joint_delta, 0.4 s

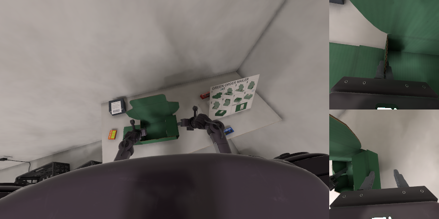R joints -15 7 4 103 -48 -56 52, 417 -164 918, 34 29 -90, -1 -95 -31, 55. L joints -16 3 -11 85 -4 -35 18, 439 133 822, 52 -16 -84, 2 -98 20, 3. Torso joints 939. Base. Head -5 59. Camera 120 -7 1635, 51 -5 -86, -9 -100 0

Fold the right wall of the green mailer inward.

R520450571484362546565501 L500499502496493506503497 B500500500 E499500
